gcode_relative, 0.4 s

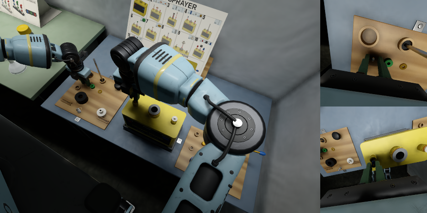R 472 13 236, 0 0 -100, 7 -100 0, 12. L 510 376 12, -1 -1 -100, 6 -100 1, 25. Base. Camera 222 -203 769, 43 19 -88, 49 -87 6

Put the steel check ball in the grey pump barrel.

T1 G91 G1 X-0.2 Y0.0 Z-9.8 A0.0 B0.0 C0.0 S8.3
